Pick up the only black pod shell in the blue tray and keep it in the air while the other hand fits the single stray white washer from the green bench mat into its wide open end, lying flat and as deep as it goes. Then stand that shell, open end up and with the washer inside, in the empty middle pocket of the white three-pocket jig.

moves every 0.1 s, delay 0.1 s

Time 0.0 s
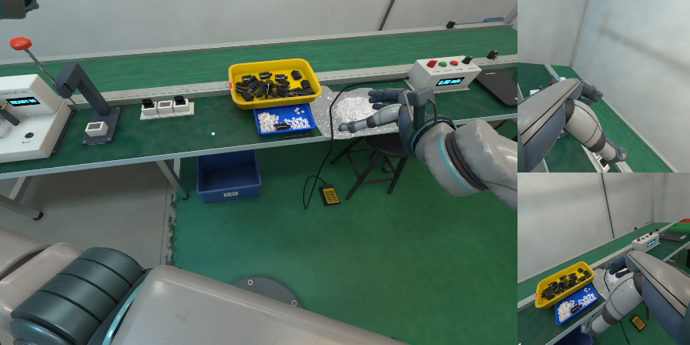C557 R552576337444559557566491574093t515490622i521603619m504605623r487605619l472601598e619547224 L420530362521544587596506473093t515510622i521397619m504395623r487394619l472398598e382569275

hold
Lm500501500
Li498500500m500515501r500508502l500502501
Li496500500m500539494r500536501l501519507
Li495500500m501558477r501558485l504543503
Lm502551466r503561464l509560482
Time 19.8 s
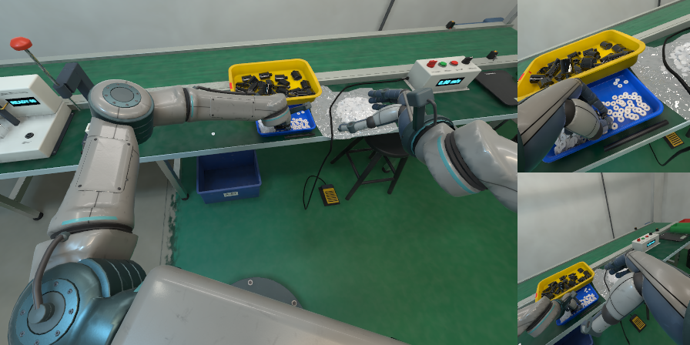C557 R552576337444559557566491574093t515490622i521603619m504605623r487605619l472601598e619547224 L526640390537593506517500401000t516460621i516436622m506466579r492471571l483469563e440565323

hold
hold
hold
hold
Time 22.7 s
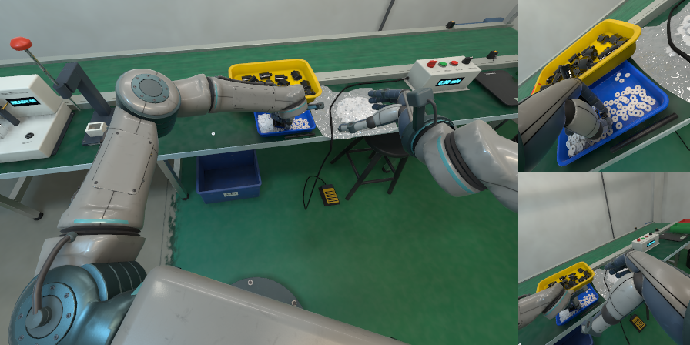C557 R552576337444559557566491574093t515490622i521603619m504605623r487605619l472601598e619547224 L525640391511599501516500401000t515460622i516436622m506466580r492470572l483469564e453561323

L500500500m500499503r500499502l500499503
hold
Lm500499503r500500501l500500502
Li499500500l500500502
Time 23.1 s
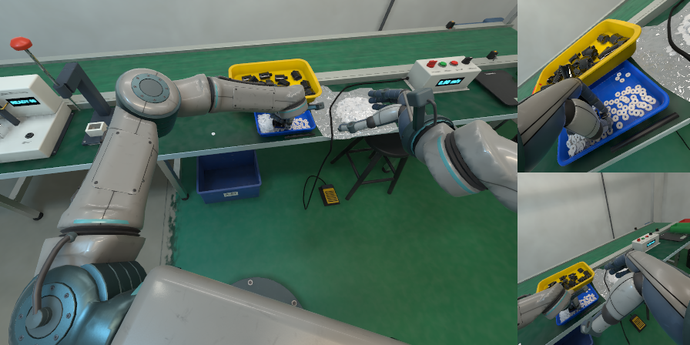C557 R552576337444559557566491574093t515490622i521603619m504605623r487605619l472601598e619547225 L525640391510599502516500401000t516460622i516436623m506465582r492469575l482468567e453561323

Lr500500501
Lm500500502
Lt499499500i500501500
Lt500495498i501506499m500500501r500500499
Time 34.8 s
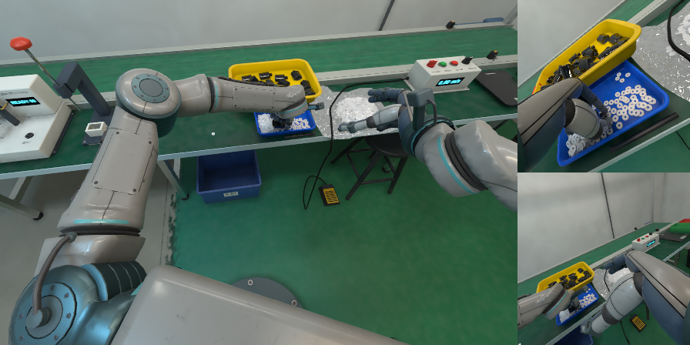C557 R552576337444559557566491574093t515490622i523603619m506605623r491532582l482533573e619547224 L524640391510599502516500401000t516459621i516436622m506466579r492470571l483469564e453561323

R499501500501500500500t500507500i500494502m500493500 L500499500
R495504502504499500500t500512500i500489503m500488500 L500497500t500494498i501505499r499500498l501500499
R489509504507498501500t500512500m500488500 L500493500m500501498r500500497
R481516507512496501500t500511500i500491502m500488500 L501485500
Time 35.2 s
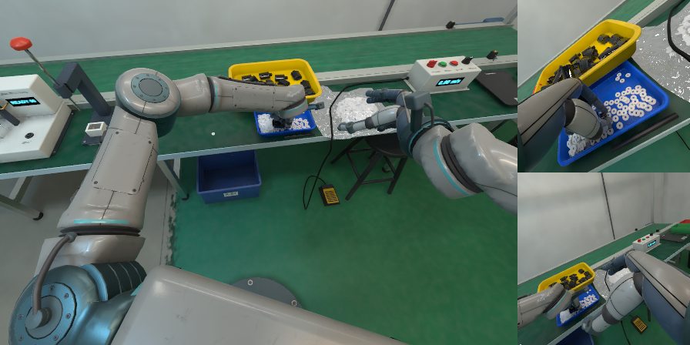C557 R550577337443557559565488575083t515499622i523596621m506596623r491532578l482533570e619547227 L525639391510599502516500401000t516459621i516436622m506466579r492470571l483469563e453560323

R474521509517495502500t500512500i500488501m500488500 L503477499r500500498
R471524510520494503500t500510500m500494500 L502473497499499500500e495489497
R469525510521493503500m500495500 L501470494
R467526511522492502500t500498500i500499500 L498471491496496499500
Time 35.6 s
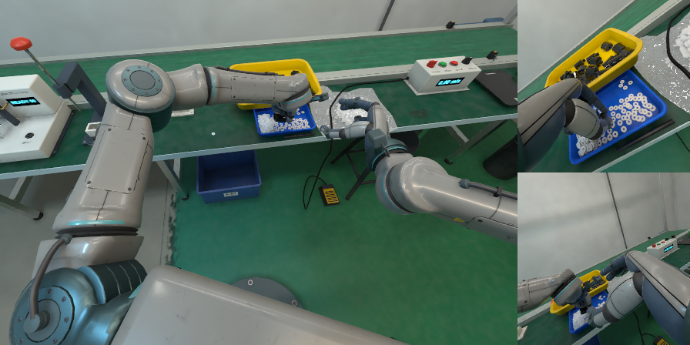C557 R538586341436539566560471575058t515511622i523583623m506585623r491532578l482533570e618553242 L525629390511599501517499402000t515459621i516436622m506466578r492470570l483469563e451555322

R464527512524492503500t500494500i500499500m500499500 L494474489492492498500
R463529512524492504500t500500499m500499500e480539555 L491482489488489498500t500493497i500506499m500501498r499500498l501500500
R461530513524492503500t500501500i500498500m500498500e474545552 L490489490485485497500t501492497i501507499m500501497r500500497l501500499
R466527512522493503500t500507499i500496500m500496499r500499498l501500499e470542544 L489494491483483496500t501491497i501509499m501501496r500500496l501500497e503499500
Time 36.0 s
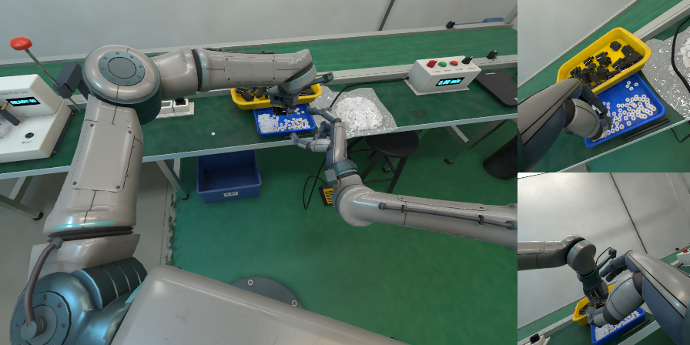C557 R522597346427513567553448568058t515510622i523582623m506583623r491532578l482533570e609569266 L522618385514598490530486406000t515459621i516436622m506466578r492470569l483469562e450550321

R471523510519494503500t500502500i501500500m500499500r500500499l500500501 L489495491482483496500t501490496i502510498m501501496r500501496l501500497e502502500
R479516506514495502500 L489495491482482496500t501489496i501512498m500501496r500500496l501500497
R487509503508497501500i500502500 L488496491482482496500t501488495m500501496r499500496
R495504502 L488496491483483497500m500500496
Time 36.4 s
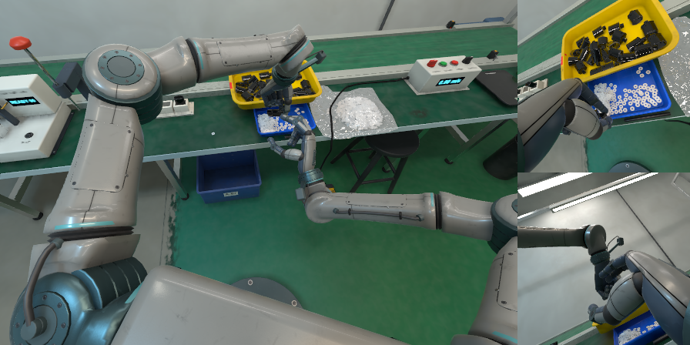C557 R511605349421495562549435557053t515513622i524581623m506581623r491532578l481532570e600580276 L518616381526592470552460424000t515459621i516437622m507467573r492471565l483469558e450551320

R499502501501500500500 L488496491483482496500i501510498l501500499
L488496491482482496500t501489496i501508498
R500500500 L487496491482483496500t501491497i501507499
L487497491483483496500r500500499
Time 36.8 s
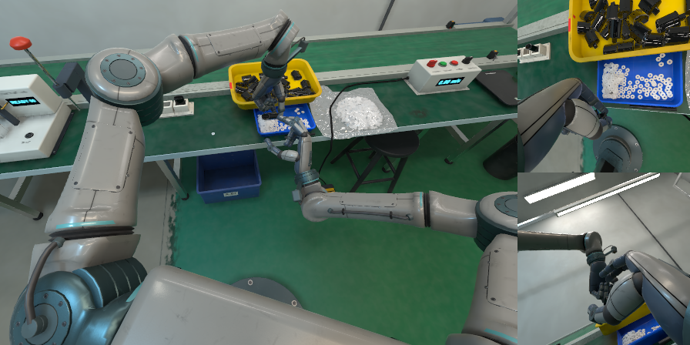C557 R510606350421493561549434556054t515513622i524581623m506582623r491532578l481532570e599581276 L513614376542580456566440454000t515458621i516436622m507467570r492471564l483469557e449553321

L488497490483483497500t502491496i502510498
L488496490482483497500t501493497i501508499
L487497490482482496500m500500501l501500502
L487497490482482496500t501491496i501509498
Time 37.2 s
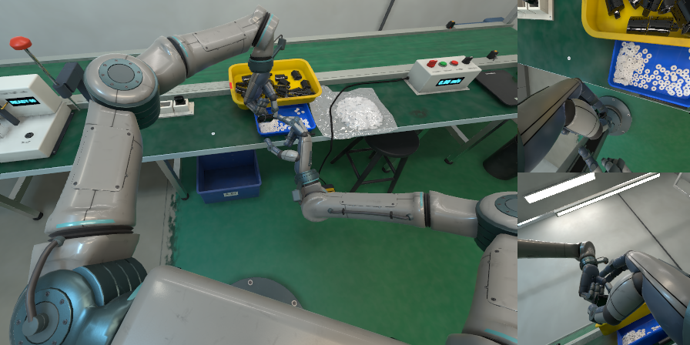C557 R510605350421493561549434556054t515513622i524582623m506582623r491532578l481532570e599581276 L508612371559565451570429490000t515458621i516436622m507467570r492471564l483469557e445555322

L487497489483483496500t501489496i501509498l501500501
L487497488483482496500t502488495i502511497m500500499
L488497489483483496500i502512497l501500500
L488497490483484496500
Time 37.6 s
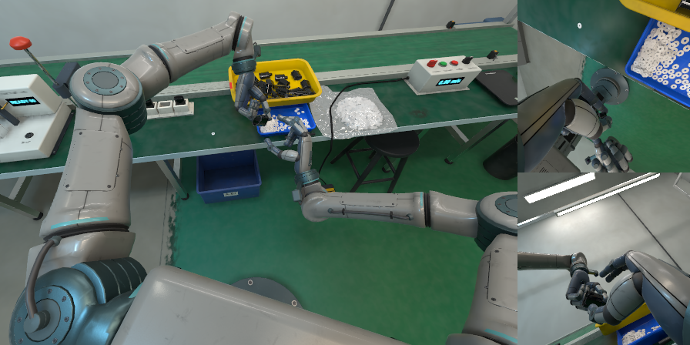C557 R510605350421493561549434556054t515513622i524582623m506582623r491532578l481532570e599581276 L503610367575548455563427527000t515458621i516436622m507467571r492471564l483469557e436559321

L489497490484485496500t501490496i501510498
L492498492488489497500t501489495i501512497
L495498494492493498500t501491496i501509498
L497499497496496499500t501495498i501506499m500501500
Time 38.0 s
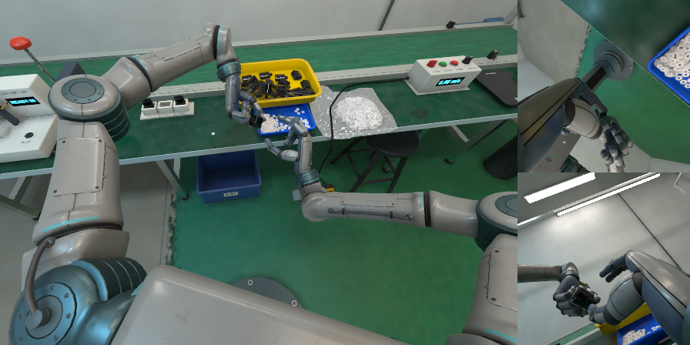C557 R510605350421493561549434556054t515513622i524582623m506582623r491532578l481532570e599581276 L500608363586535463551433554000t515458621i516436622m507467571r492471564l483470557e429562320

L499500499t501496498i501505499m500500503r499499501l501500503
Lm500500504r499499502
L500500500m500500504r499500502l501499504
Lm500500503r500500502
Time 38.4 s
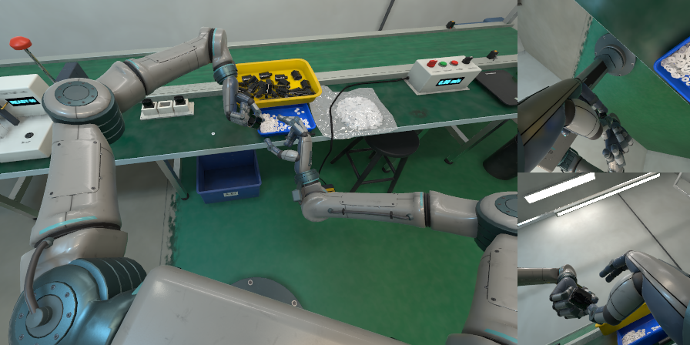C557 R510605350421493561549434556054t515513622i524582623m506582623r491532578l481532570e599581276 L499608363587534464549433556000t516459621i516436622m507467573r492470566l483470559e428562319

hold
hold
hold
hold
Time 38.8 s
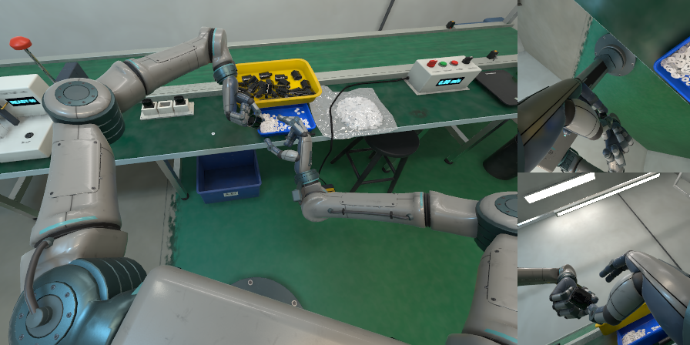C557 R510605350421493561549434556054t515513622i524582623m506582623r491532578l481532570e599581276 L499608363587534464549433556000t516459621i516436622m507467575r492470568l483469561e428562319

hold
hold
hold
hold
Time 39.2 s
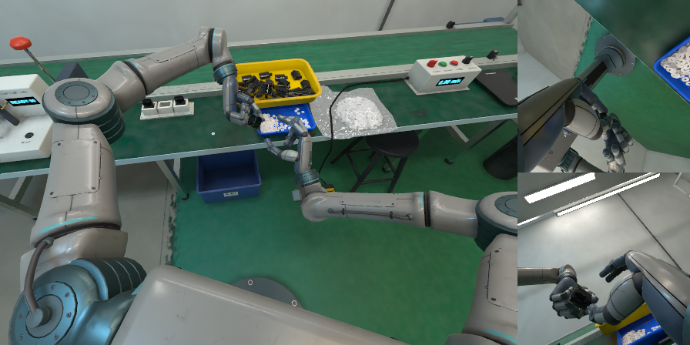C557 R510605350421493561549434556054t515513622i524582623m506582623r491532578l481532570e599581276 L499608363587534464549433556000t516459621i516436622m507467575r492470568l483469561e428562319

hold
hold
hold
hold
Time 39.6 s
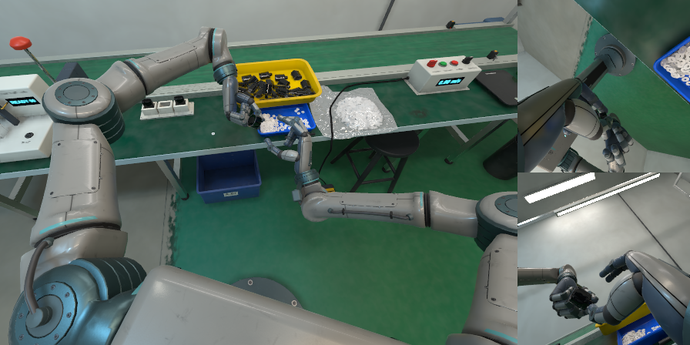C557 R510605350421493561549434556054t515513622i524582623m506582623r491532578l481532570e599581276 L499608363587534464549433556000t516459621i516436622m507467575r492470568l483469561e428562319

hold
hold
hold
hold
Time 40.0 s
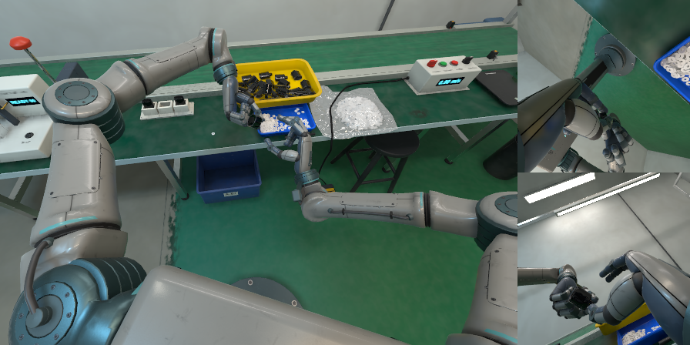C557 R510605350421493561549434556054t515513622i524582623m506582623r491532578l481532570e599581276 L499608363587534464549433556000t516459621i516436622m507467575r492470568l483469561e428562319

hold
hold
hold
hold
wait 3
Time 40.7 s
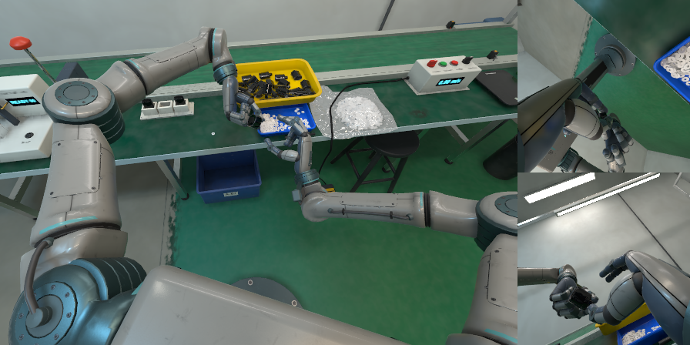C557 R510605350421493561549434556054t515513622i524582623m506582623r491532578l481532570e599581276 L499608363587534464549433556000t516459621i516436622m507467575r492470568l483469561e428562319

hold
hold
hold
hold
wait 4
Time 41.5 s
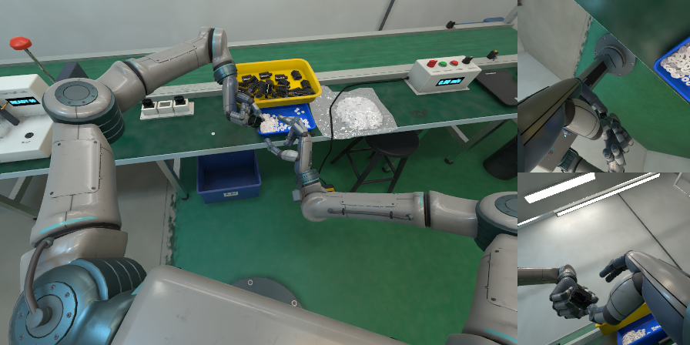C557 R510605350421493561549434556054t515513622i524582623m506582623r491532578l481532570e599581276 L499608363587534464549433556000t516459621i516436622m507467575r492470568l483469561e428562319

hold
hold
hold
hold
